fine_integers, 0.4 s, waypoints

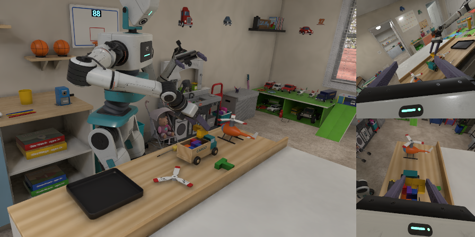R 475 -280 169, 45 59 -67, 79 -61 0, 70. L 378 172 373, 48 -87 -11, -84 -42 -33, 128. Base. Camera 547 -1340 574, -15 93 -34, 98 18 6
47518,-27983,16885,-23159,-11394,-10327,6995,37841,17224,37275,15588,-13188,17065,12800,0,0,0

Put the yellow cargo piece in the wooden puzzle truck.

46552,-26249,15412,-22475,-12249,-9990,5996,37854,17234,37276,15591,-13187,17059,12800,-1,2,3
